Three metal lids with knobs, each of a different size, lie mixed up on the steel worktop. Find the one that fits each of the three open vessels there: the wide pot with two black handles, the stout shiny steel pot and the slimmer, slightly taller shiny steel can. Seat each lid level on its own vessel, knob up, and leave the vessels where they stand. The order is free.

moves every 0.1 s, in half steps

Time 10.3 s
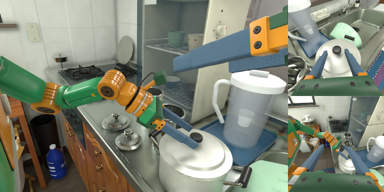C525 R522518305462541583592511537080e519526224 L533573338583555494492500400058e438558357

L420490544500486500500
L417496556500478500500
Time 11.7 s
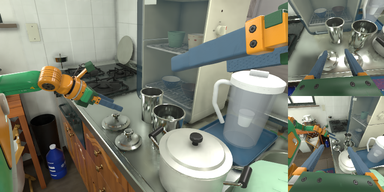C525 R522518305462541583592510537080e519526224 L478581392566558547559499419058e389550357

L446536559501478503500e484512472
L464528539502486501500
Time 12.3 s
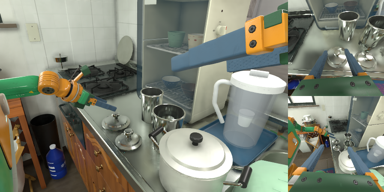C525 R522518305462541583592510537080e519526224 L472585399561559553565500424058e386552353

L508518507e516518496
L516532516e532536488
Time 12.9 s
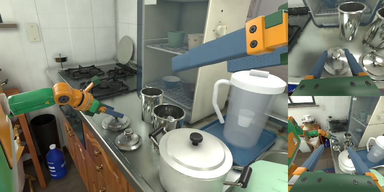C525 R522518305462541583592510537080e519526224 L478596404561559553565500424058e396562348

L501516503e513510494
hold
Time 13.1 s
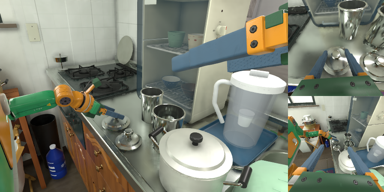C525 R522518305462541583592510537080e519526224 L479597404561559553565500424058e397563347

hold
hold
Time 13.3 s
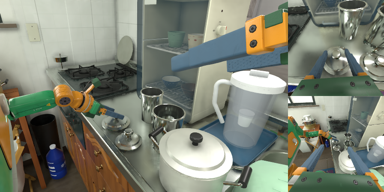C525 R521518305462541583592510537080e519526224 L478597404561559553565500424058e397563347

L500502500500500500460
L500502500500500500460
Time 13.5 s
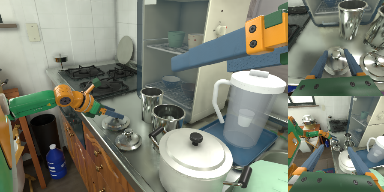C525 R522518305462541583592510537080e519526224 L479597404561559553565500424043e397563347

L498502499500500500460
L498502499500500500468
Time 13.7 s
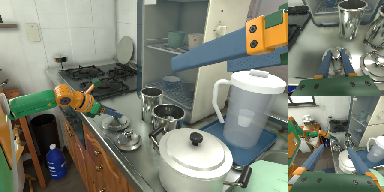C525 R522518305462541583592510537080e519526224 L479597404561559553565500424031e397563347

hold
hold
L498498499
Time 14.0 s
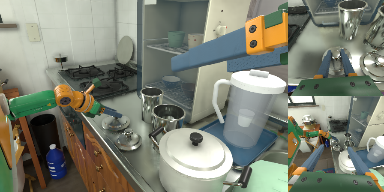C525 R522518305462541583592510537080e519526224 L479597404561559553565500424031e398563347

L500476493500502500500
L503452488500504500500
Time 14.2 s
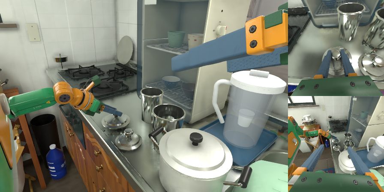C525 R522518305462541583592510537080e519526224 L479593403561559552565500424031e397563347

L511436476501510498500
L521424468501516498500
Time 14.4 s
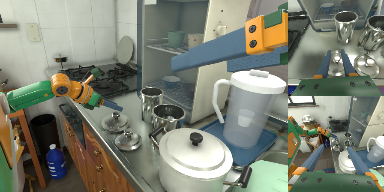C525 R522518305462541583592510537080e519526224 L480586400564559550561500421032e396561349

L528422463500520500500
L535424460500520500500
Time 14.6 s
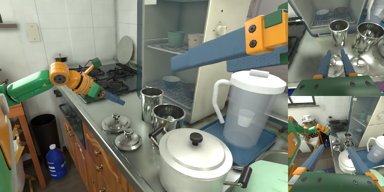C525 R521518305462541583592510537080e519526224 L484577397567559545556501417032e397559353

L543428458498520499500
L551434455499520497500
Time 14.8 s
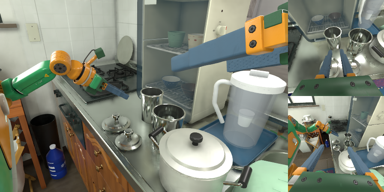C525 R522518305462541583592510537080e519526224 L489569392570559540550500413015e400557358

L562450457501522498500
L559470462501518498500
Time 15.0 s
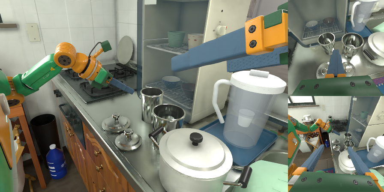C525 R522518305462541583592510537080e519526224 L496564388572559536543501410000e407556362

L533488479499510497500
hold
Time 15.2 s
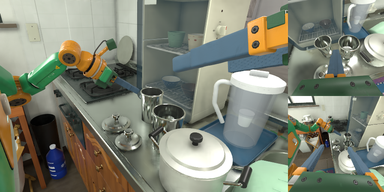C525 R522519305462541583592511537080e519526224 L499563386573559534541500409000e411556363

hold
L492504502500498500540
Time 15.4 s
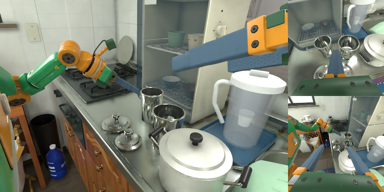C525 R522518305462541583592510537080e519526224 L498563386574559534541500409000e410556363

L474518508500492500540
L454534515500486500540
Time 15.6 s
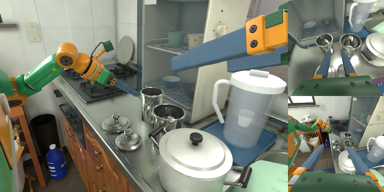C525 R522518305462541583592510537080e519526224 L495566387572559536545500411043e408556362

L440546521500480500526
L428552525500476500500
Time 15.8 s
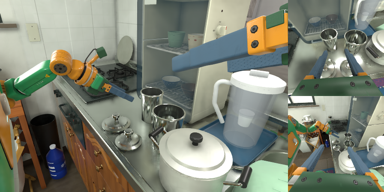C525 R522518305462541583592511537080e519526224 L488571390570558542552500414058e402557359

L422556527500476500500
L427556527500476500500
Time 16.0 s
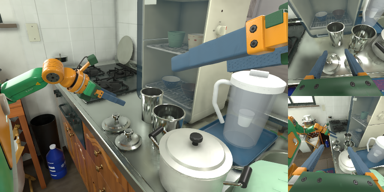C525 R521518305462541583592510537080e519526224 L480576393566558547559499419058e395558353

L440556523500480500500
L457552519501486503500
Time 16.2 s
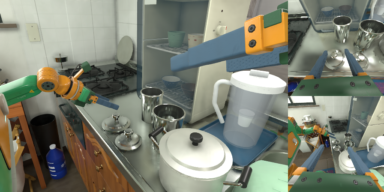C525 R521518305462541583592510537080e519526224 L474582395563558551564499423058e390559347

L475532511501492503500
L491512504
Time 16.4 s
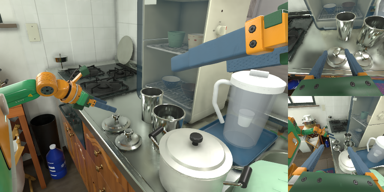C525 R522518305462541583592510537080e519526224 L472585396562558553565500424058e389559345

hold
hold
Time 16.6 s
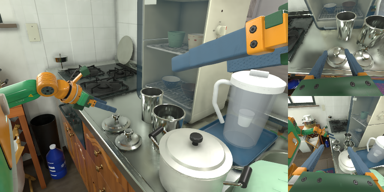C525 R522518305462541583592510537080e519526224 L472585396561558553565500424058e389559345

L507516508
L520534518
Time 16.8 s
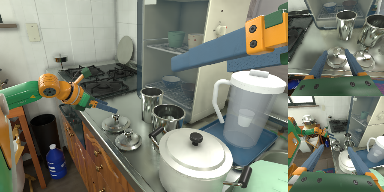C525 R521518305462541583592510537080e519526224 L474587398561558553565500424058e390560345

L524544523e538522499
L522546522e542528487
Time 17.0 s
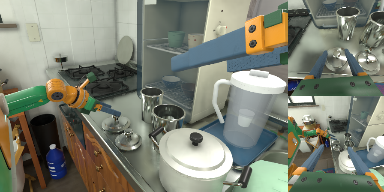C525 R522518305462541583592510537080e519526224 L477592400561559553565500424058e394562345

L517540514e536524486
L509530508e525516489
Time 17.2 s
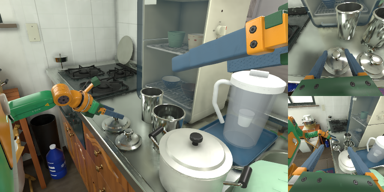C525 R522519305462541583592511537080e519526224 L479596402561559553565500424058e398565343

L501516503e515508495
hold
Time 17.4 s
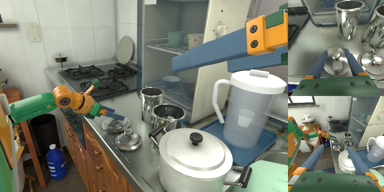C525 R522518305462541583592510537080e519526224 L479597402561558553565500424058e399566342

L498502499
hold
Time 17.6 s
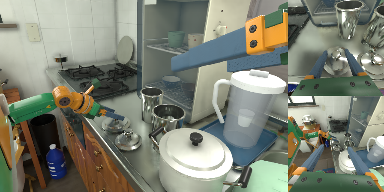C525 R521518305462541583592510537080e519526224 L479597402561558553565500424058e399566342

hold
hold
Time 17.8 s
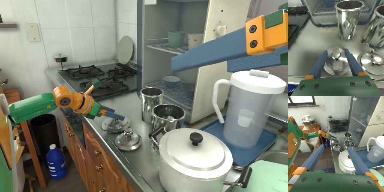C525 R522518305462541583592510537080e519526224 L479597402561559553565500424058e400566342

L497502501
hold
hold
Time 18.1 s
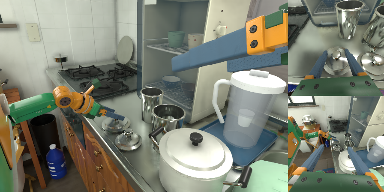C525 R522518305462541583592510537080e519526224 L479597402561559553565500424058e399566342

hold
L497502501498500499460
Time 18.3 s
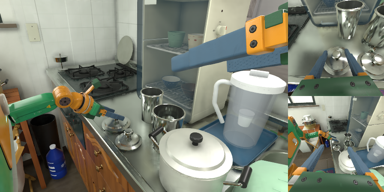C525 R522518305462541583592510537080e519526224 L479597402561559553565500424058e399566342

L497502501498500499460
L498502499500500500460
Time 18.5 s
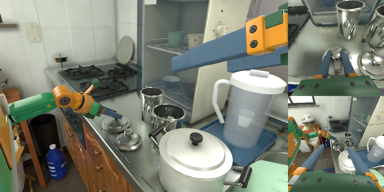C525 R522518305462541583592510537080e519526224 L479597402561559553565500424031e399566342

L498502499500500500469
hold
hold
